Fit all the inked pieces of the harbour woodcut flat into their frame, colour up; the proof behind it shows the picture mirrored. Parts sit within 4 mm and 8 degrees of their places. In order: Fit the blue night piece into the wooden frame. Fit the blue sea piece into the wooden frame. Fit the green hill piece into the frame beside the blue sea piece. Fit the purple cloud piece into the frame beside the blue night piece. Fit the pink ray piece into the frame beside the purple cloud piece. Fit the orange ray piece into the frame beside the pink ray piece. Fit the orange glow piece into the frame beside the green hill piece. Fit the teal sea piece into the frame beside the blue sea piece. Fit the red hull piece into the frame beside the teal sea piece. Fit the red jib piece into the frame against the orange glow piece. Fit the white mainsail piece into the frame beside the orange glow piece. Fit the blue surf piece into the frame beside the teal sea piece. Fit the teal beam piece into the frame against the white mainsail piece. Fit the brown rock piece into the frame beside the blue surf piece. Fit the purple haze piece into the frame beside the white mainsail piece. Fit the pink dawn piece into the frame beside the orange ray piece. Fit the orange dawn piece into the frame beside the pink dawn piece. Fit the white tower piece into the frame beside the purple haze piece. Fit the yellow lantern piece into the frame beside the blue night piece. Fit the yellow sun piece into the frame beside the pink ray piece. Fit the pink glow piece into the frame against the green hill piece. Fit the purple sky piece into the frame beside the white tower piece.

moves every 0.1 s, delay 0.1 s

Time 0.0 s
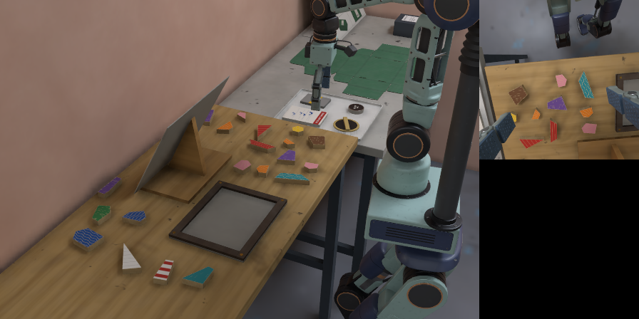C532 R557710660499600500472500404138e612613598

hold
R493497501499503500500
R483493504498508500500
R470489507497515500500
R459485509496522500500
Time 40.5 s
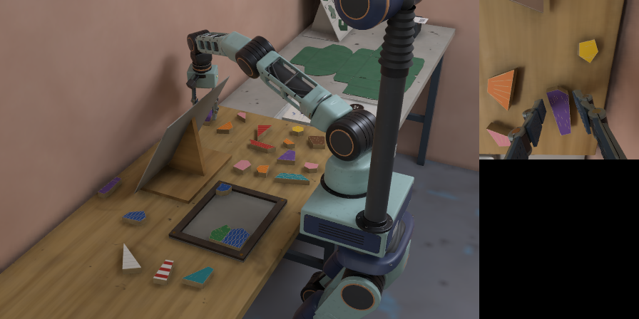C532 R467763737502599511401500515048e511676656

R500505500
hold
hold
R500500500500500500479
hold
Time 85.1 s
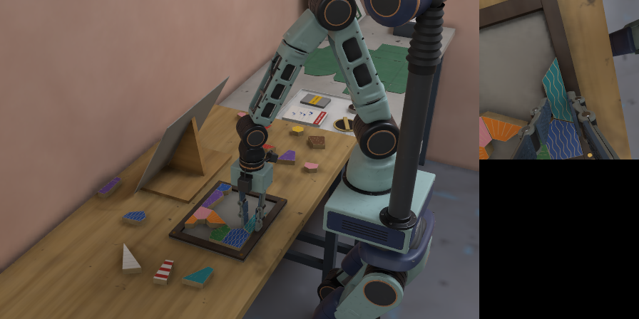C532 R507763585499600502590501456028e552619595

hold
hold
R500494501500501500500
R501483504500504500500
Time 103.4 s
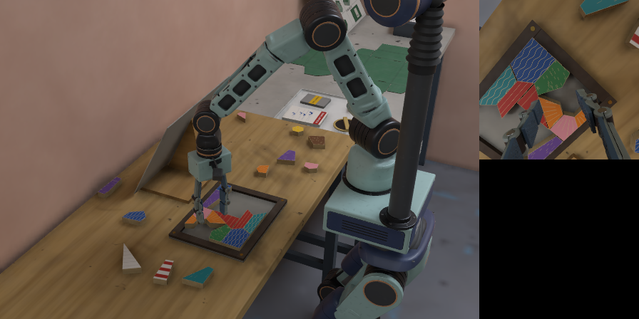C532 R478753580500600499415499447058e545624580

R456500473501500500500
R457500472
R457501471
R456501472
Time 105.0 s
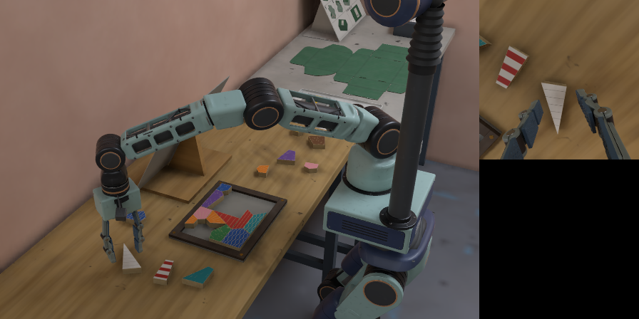C532 R428755547500600500415500447058e511665565

R505512497
R504514498
R502513499
R501512499
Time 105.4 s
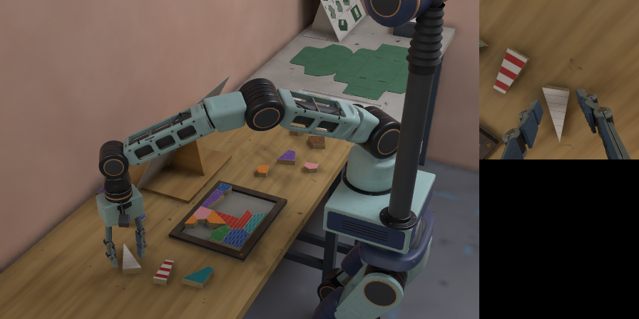C532 R429760547500600500415500447058e511665564

R500509499
R500505500
hold
hold
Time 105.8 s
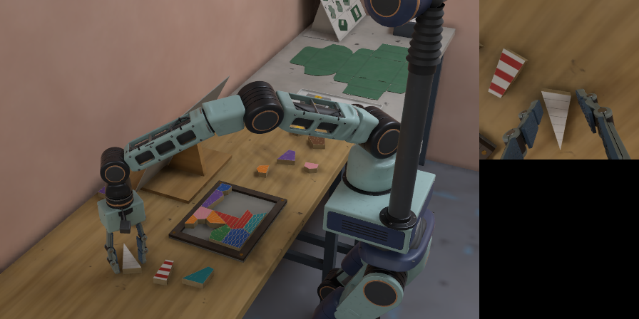C532 R430764546500600500415500447058e511666564

hold
R500500500500500500478
hold
hold
hold
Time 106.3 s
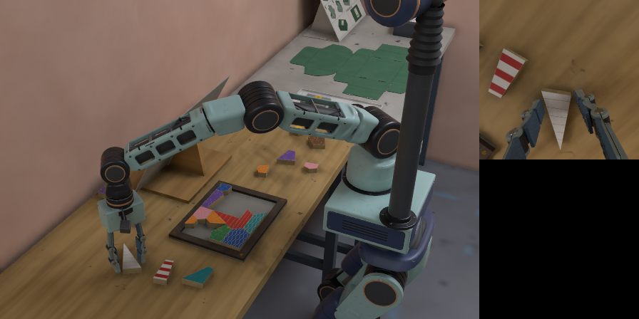C532 R430764546500600500415500447047e511666564

hold
hold
R500498500
R501490501500499500500
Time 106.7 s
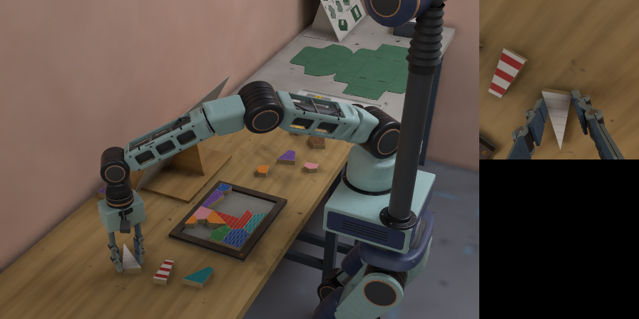C532 R430764546500600500415500447041e511666564

R505481504500497500500
R518480513500493500500
R530485522500489500500
R538490528501486500500
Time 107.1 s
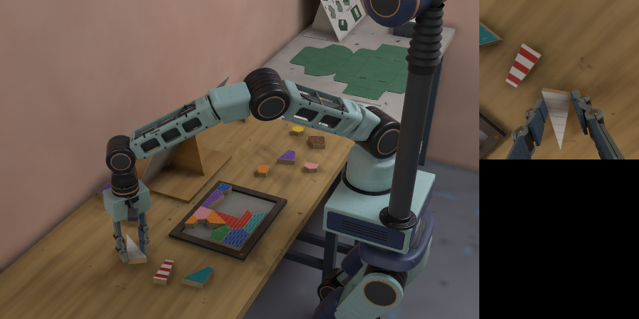C532 R435757550499600499420499441041e514659565

R540495530501485499500
R540498530500483499500e523468514
R539499530500483499500
R539499529501483499500
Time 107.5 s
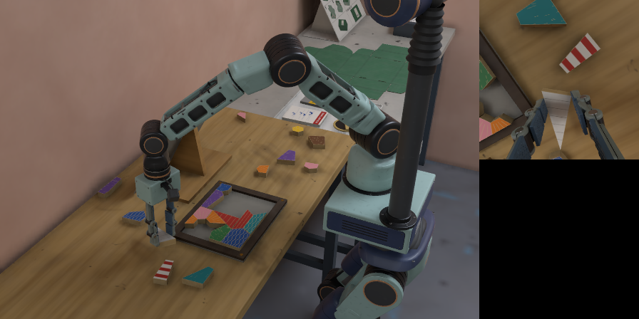C532 R452755564499600499436499423041e526641571

R538499528501483499500
R537500528500483499500
R538500529500483499500
R538499528500483499500
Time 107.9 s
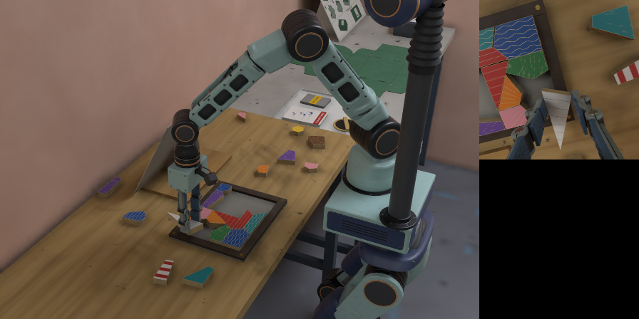C532 R469755577499600499459499409041e535630580

R539499528500483499500
R539500529500484499500
R538500528500486499500
R533501524501488499500
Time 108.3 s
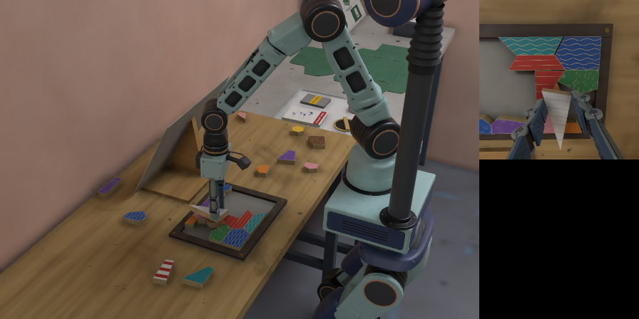C532 R486755589499600499483499401041e546623589

R528501520501490499500
R519501514500494499500
R513502510500496499500
R506502505
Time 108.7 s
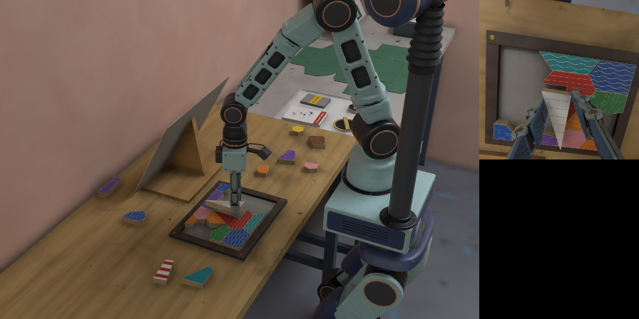C532 R497755597499600499496499400041e553619594

hold
hold
hold
R500502500501500501500
R500505500
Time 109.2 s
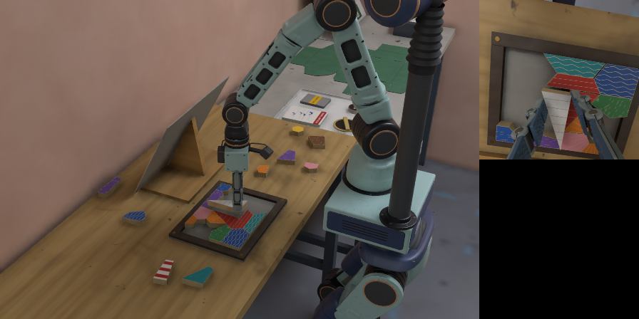C532 R497756598500600499497499400041e553619594

R500508500
R499509500
R500509500
R500508500
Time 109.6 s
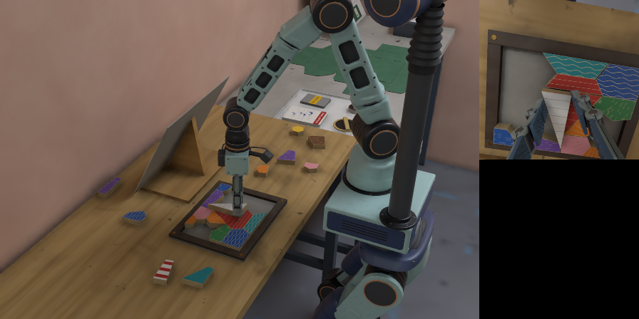C532 R497759598499600500497500400041e551620594

R500505498
R500503497
hold
R500500499
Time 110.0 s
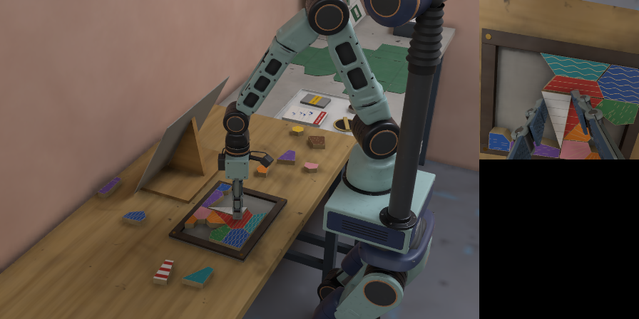C532 R497761598499600500497500400041e549621593

hold
hold
R500500500500500500510
R500500500500500500506
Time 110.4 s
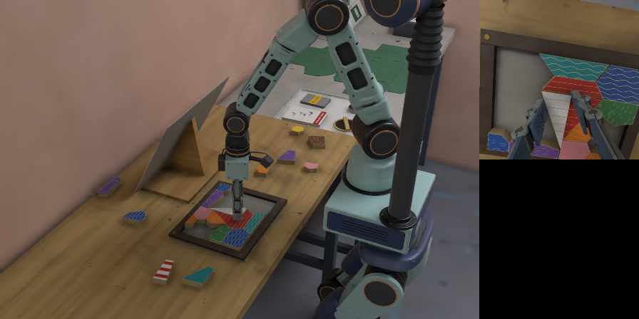C532 R497761597499600500497500400041e549621593

hold
hold
hold
hold
R497489500500504500524
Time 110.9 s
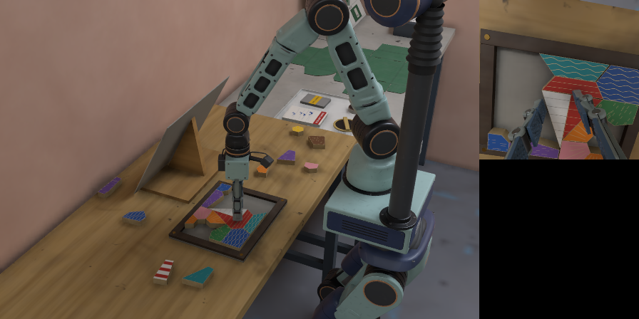C532 R497761597499600500497500400048e549621593

R491479499500509500500
R476480496500519500500
R462486493500529500500
R456492493501533499500
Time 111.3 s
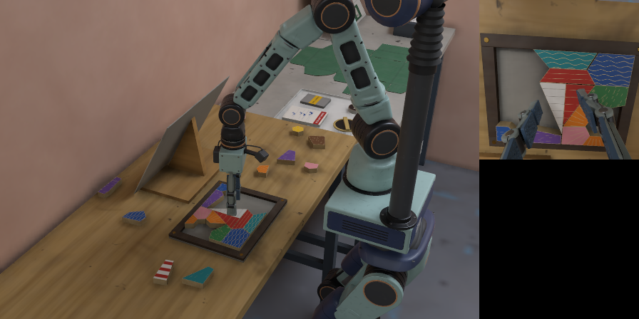C532 R492755597499600500482500402067e551620592

R458496493500534500500
R460499493500535501500e475516482
R461500494500534501500
R462500494500533501500
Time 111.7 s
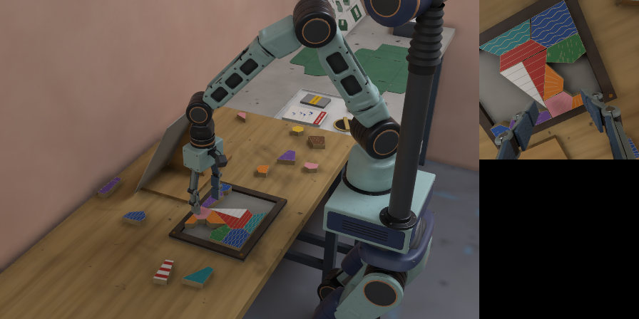C532 R474752593500600500434501424072e540626586

R462500496500534501500
R463501496500534501500
R462501497500535501500
R461500498500535501500
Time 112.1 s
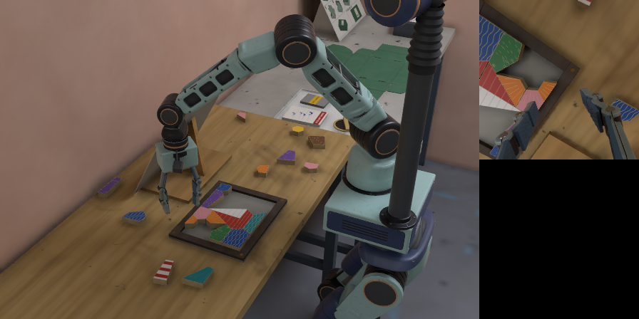C532 R457752591501600500406501467072e529635579

R460500500500534501500
R460501503500533501500
R459501507500534501500
R461502509500530501500
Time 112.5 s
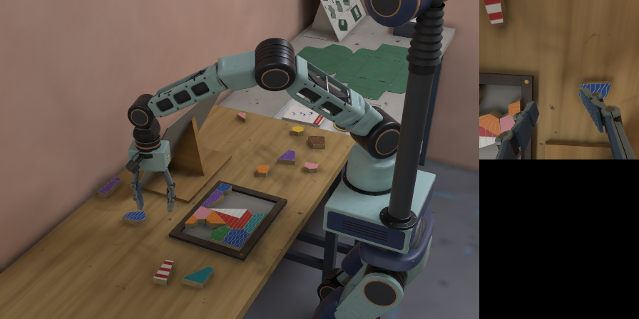C532 R440752591501600500402501519072e518648576

R465504511500526501500
R476507508500518501500
R486509505500512501500
R493506502
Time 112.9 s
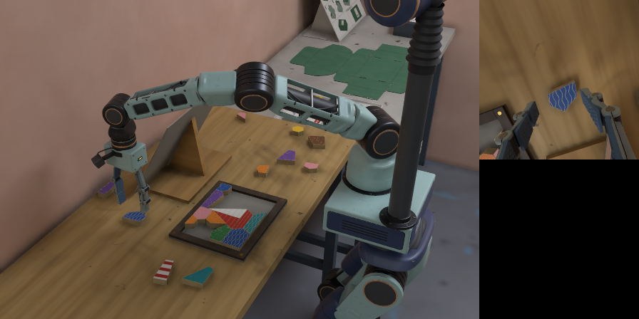C532 R425754594501600500416501555072e507662579

R498502500500501501500
R500499500500500501500
R500499500
hold
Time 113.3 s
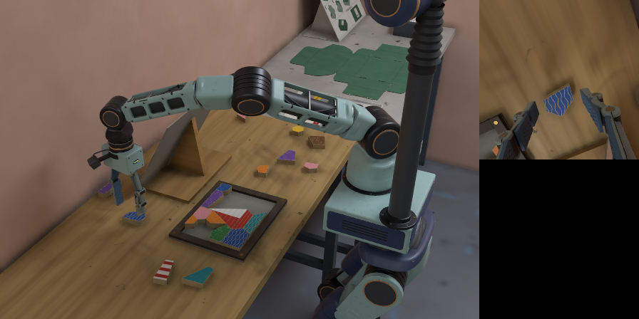C532 R423755595500600500419500559072e506664580

hold
R502507499
R503514498
R503517498
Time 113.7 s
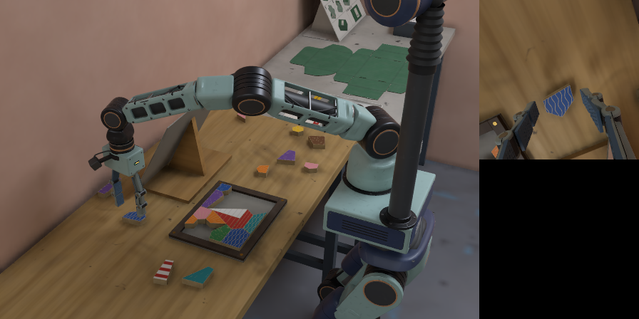C532 R424757595500600500419500559072e506664580

R502517499
R501514500
R500511500
hold
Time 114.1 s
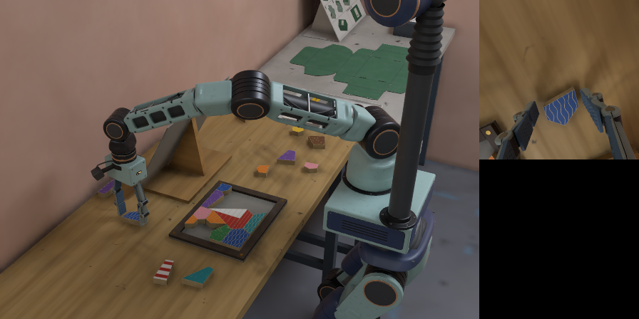C532 R424764594500600500419500559072e506666579

hold
hold
hold
R500501500500500500478
hold
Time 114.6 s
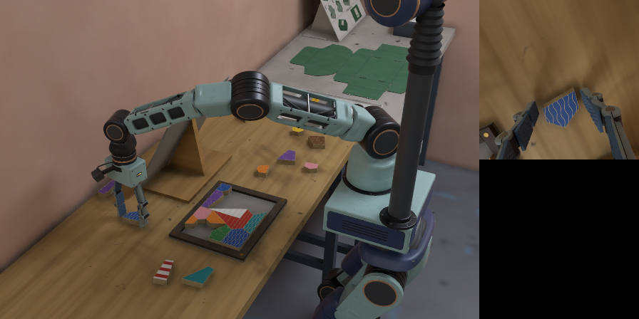C532 R424765594500600500419500559072e505667579

hold
hold
hold
hold
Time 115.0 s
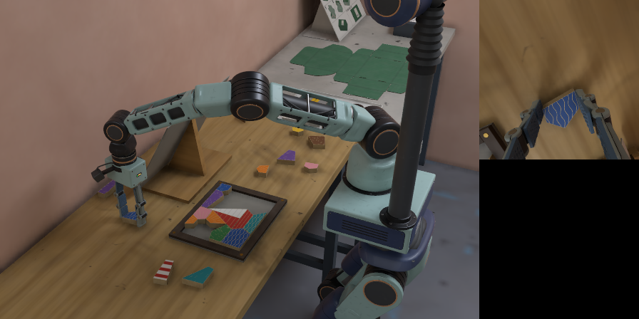C532 R424765594500600500419500559054e505667579

R501498500500499500494
R502488500500496500500
R505478498500491500500
R518477493500480500500
R530485488500470500500
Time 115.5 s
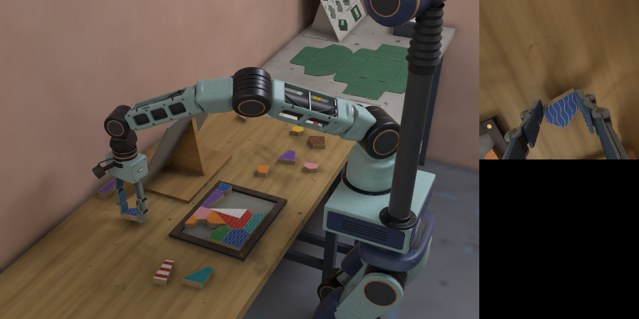C532 R425760594500600500415500553054e507663579

R534491485500467500500e524467490
R534496487500466499500
R534499490500465498500
R533499494500466498500
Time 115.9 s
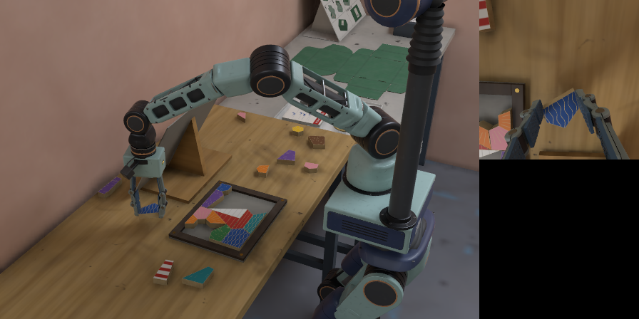C532 R440756588499600500400499507054e518648575

R532500497500466499500
R532500500500466499500
R531499503500466499500
R530499504500465499500
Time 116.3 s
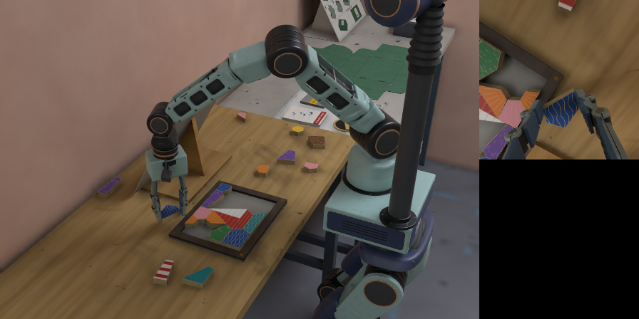C532 R454756587500600500410500456054e526638579

R530500506500465499500
R530500507500465499500
R529499508500466499500
R529499508500466499500
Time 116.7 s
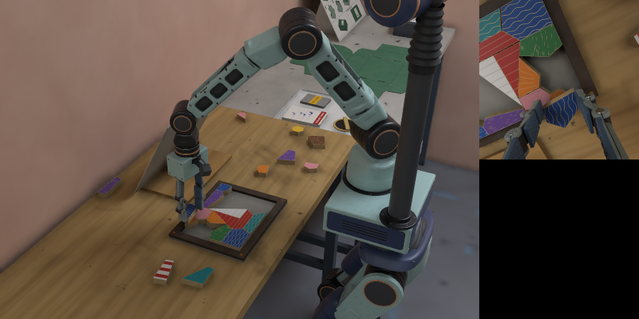C532 R467756590499600500445500416054e534630585

R529500509500466499500
R529500510500466500500
R529500510499466500500
R529500510500466499500
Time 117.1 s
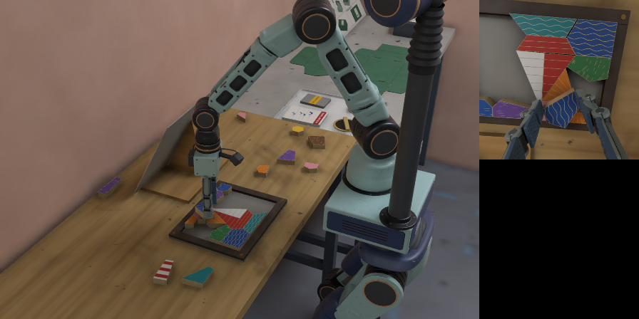C532 R480756594499600501495501400054e542624592

R530500511500466499500
R531499511500466499500
R533499512500466499500
R533500512500467500500
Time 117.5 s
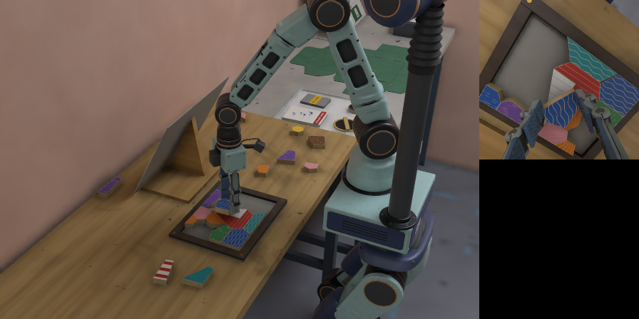C532 R494756599499600500547501412054e551619597

R534501513500467500500
R532501512500470499500
R525502509500478499500
R518502507500486499500
